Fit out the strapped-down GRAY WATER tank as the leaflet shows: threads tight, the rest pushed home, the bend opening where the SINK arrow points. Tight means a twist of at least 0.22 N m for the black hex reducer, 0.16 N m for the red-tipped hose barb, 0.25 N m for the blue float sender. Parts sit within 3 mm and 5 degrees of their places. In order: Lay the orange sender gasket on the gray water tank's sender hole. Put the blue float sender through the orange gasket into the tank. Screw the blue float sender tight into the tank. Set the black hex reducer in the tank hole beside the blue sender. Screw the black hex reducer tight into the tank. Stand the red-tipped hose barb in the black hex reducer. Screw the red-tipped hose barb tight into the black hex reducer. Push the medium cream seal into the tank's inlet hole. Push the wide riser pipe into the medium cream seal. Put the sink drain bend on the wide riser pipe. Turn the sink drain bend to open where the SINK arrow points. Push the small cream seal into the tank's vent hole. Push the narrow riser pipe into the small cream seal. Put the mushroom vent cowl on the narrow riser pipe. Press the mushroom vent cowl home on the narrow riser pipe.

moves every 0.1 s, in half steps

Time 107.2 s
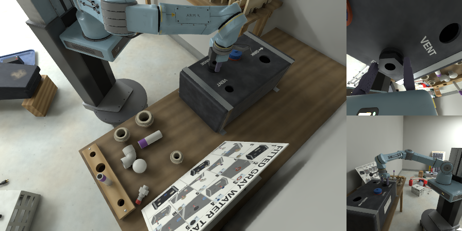C560 R544636385500600500518500402058e462578382

R524502512500394500500e523544504
R521500517500396500500e523538506
R518500519500392500500e519540505
R514500522500394500500e517538505
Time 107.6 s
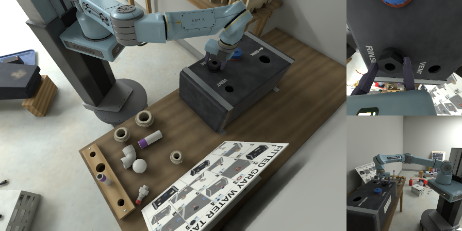C560 R549636389500600500589500455058e466588383

R508502525500394500500e513536504
R505502528500394500500e511538502
R499500527500392500500e508536501
R494500525500394500500e500534498
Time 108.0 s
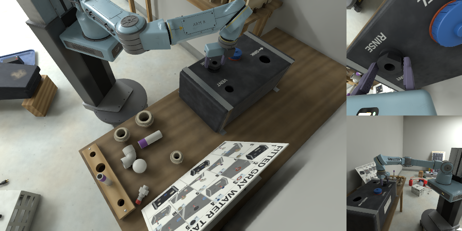C560 R549636395500600500594500534058e468596383

R488500522500394500500e497538496
R483500519500396500500e497540494
R486500511500418500500
R488500502500450500500
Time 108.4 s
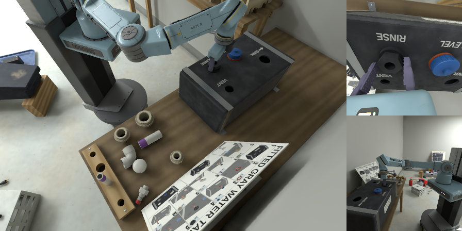C560 R546636398500600500552500586058e467603382

R491504497500476500500
R495500495500492500482
hold
R500500498
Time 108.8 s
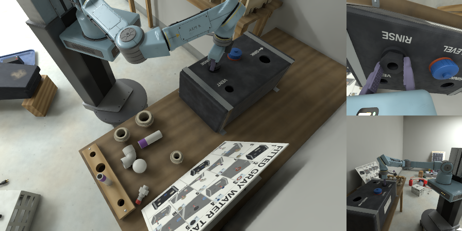C560 R545636397500600500546500589043e466604381

hold
R500500502500502500494
hold
R500500502500500500500
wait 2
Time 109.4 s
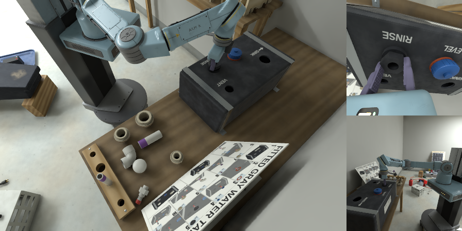C560 R545636397500600500546500589043e466604381

R504500499500526500500
R508500497500554500500e502480502
R511500492500578500500e505474503
R512500488500594500500e503468504
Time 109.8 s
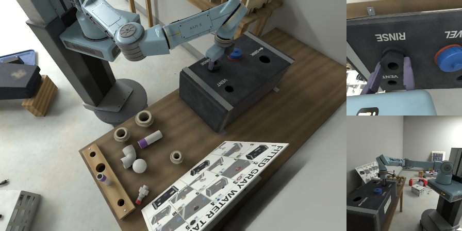C560 R546636396500600500574500567043e467601382

R509500484498602500500e503464504
R507500485498602500500e496462503
R503500483500602500500e494460501
R499498484500602500500e496462501
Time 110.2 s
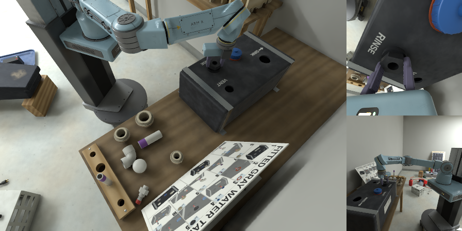C560 R548636392500600500600500497043e466593382

R497498484498604500500e492462501
R493498485500602500500e492464499
R492498487500604500500e488460500
R488498490500602500500e486456500
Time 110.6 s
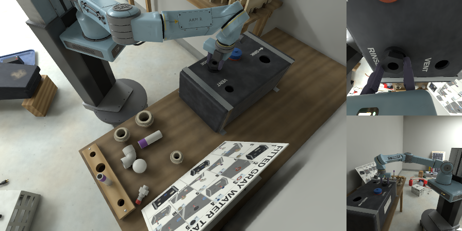C560 R546636388500600500569500427043e464585381

R486498492500602500500e488456502
R487498496500602500500e487456504
R486498498500602500500e487454506
R486498502500604500500e490452510
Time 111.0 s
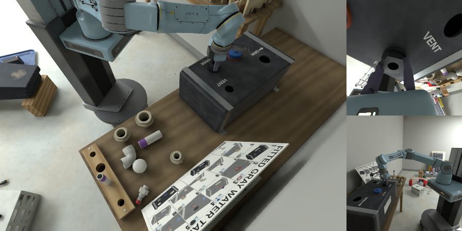C560 R542637387500600500500500400043e460575382

R487498506500606500500e492450514
R487498508500602500500e495450517
R490496512500602500500e497450521
R492496514500602500500e502452526
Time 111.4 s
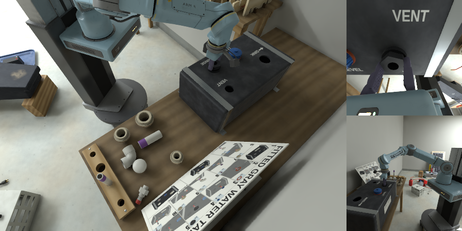C560 R538637388500600500430500428043e459565385

R495496517500604500500e507452531
R497496519500604500500e510454535
R501496520500604500500e515456538
R503496520500602500500e517462540
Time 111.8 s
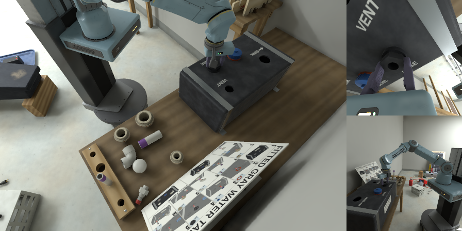C560 R537637392500600500400500498043e461555392

R507496519500604500500e522466543
R509496519500600500500e524470543
R511496514500580500500e520478535
R508496511500556500500e515486526
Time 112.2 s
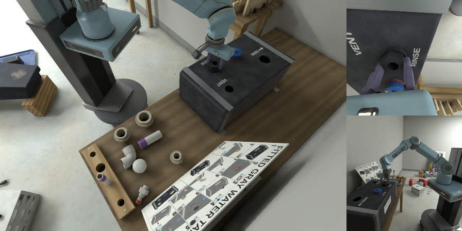C560 R538637396500600500423500564043e465549400

R505496505500530500500
R503496504
hold
hold
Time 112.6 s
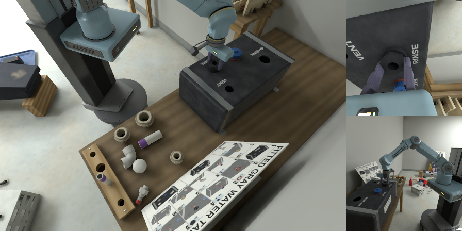C560 R539637396500600500433500574043e466548402

R500496502500498500515
hold
hold
hold
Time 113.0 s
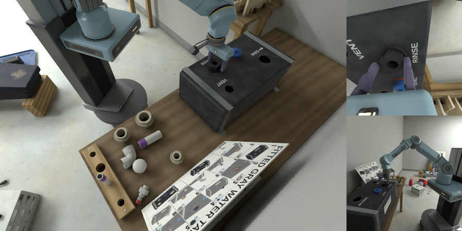C560 R539636396500600500433500574058e466548402

R500502500500500500500
hold
R496502501500486500500
R488500500500462500500
R483500495500436500500
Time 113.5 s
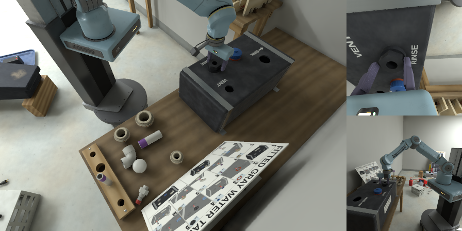C560 R538636397500600500424500565058e465548401

R483500485500410500500e472520458
R490500475500398500500e473534450
R495500472500396500500e478540453
R501500473500396500500e485544458
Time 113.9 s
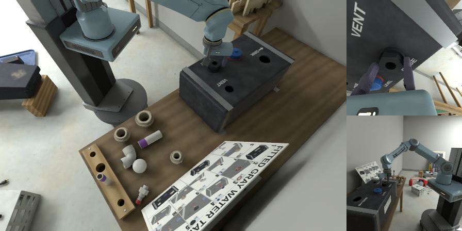C560 R535636392500600500400500497058e459554391

R507500472500392500500e489550461
R512500476500394500500e497552468
R517502481500394500500e501554473
R519502482500396500500e507552481
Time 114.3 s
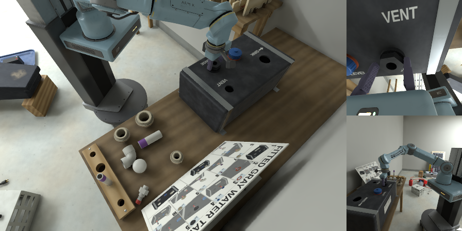C560 R538636387500600500434500425058e458566384

R522502486500394500500e512552486
R525500494500392500500e514554489
R526500498500392500500e524550496
R525502504500392502500e520548501
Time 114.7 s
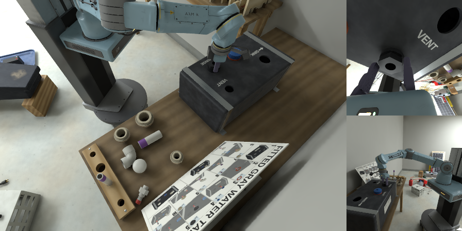C560 R543636385500600500510500400058e461577382

R524502510498394500500e523546502
R522502512498392500500e523544504
R519500517500394500500e523538506
R516500522500392500500e517538505
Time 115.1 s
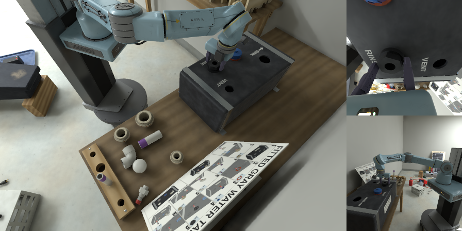C560 R548636388500600500579500439058e466587382

R512502524500396500500e517540505
R507502527500392500500e515536504
R500500526500392500500e508536501
R494500525500392500500e506536499
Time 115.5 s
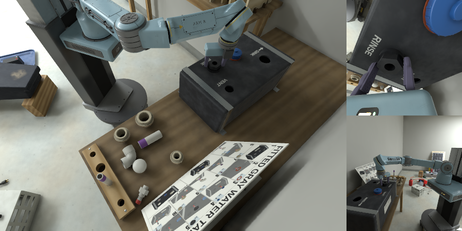C560 R549636394500600500599500516058e468595383

R492502524500394500500e500538498
R486502523500394500500e495536495
R481500518500394500500e495536493
R482498511500410500500e493534495
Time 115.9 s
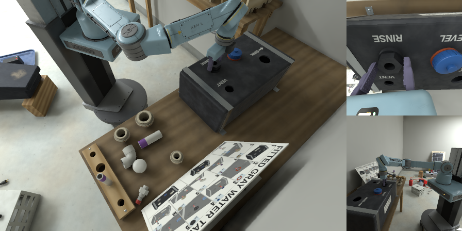C560 R546636398500600500557500582058e467603382

R486502502500440500500
R491500497500468500500
R495502495
R497500494500498500482
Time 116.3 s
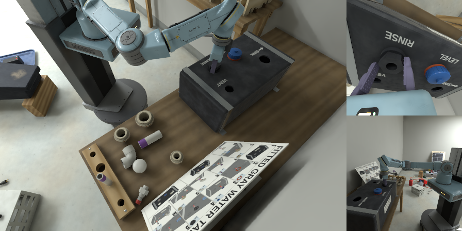C560 R544637398500600500530500595058e466607381

hold
hold
hold
R500500500500500500494
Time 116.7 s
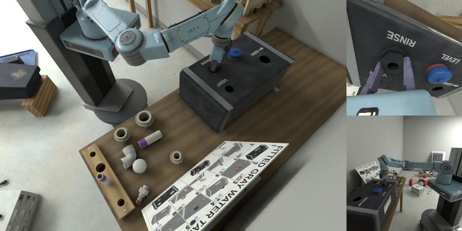C560 R544636397500600500530500595043e466607381

hold
R504500499500514500500
R508500499500540500500
R511500494500566500500e504478501
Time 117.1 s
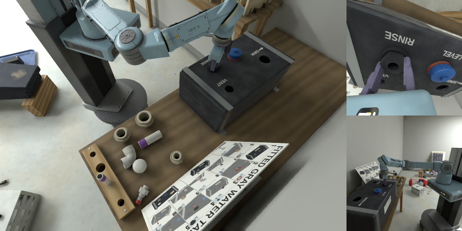C560 R545636397500600500542500591043e466605381

R515500491500588500500e507472505
R514500487500598500500e503466504
R512498486500600500500e503460504
R507498483498604500500e498458502
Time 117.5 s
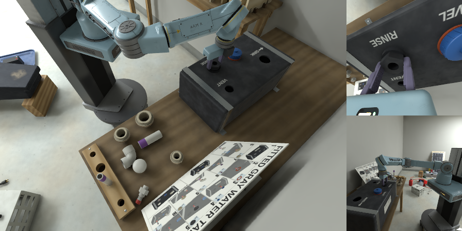C560 R547637394500600500591500541043e466598382

R505498483500604500500e498460502
R501498484500602500500e494462501
R497498482500602500500e496460501
R495498485500602500500e494462501
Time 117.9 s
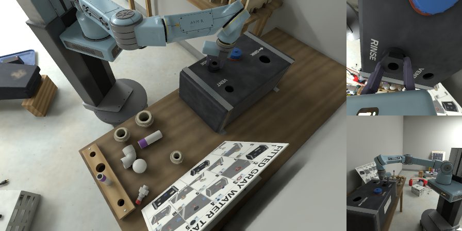C560 R547637390500600500594500465043e465589382

R491498485500600500500e490462500
R490498488500600500500e488462500
R486498490500602500500e490458502
R485498494500602500500e489454504
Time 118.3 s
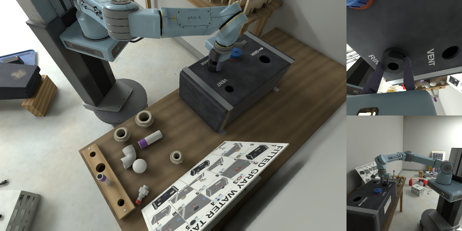C560 R544637387500600500542500409043e462581381

R486496498500602500500e489454506
R484496501500604500500e489452508
R485496505500604500500e490450512
R485496509500604500500e493450515
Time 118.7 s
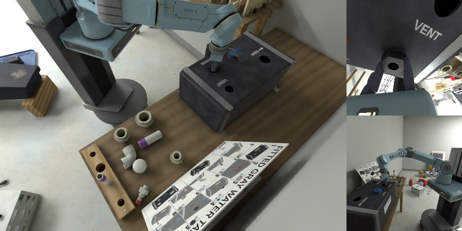C560 R540637387500600500467500406043e460571383

R488496512500602500500e497450521
R491496516500604500500e500448526
R493496517500604500500e505450530
R497496519500602500500e510454533
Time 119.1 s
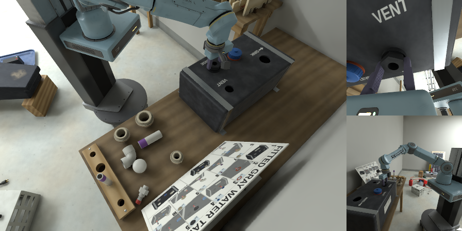C560 R537637390500600500410500457043e459561388

R499496520500602500500e512458536
R503496518500586500500
R504496513500556500500e507480519
R503496508500532500500e503494506
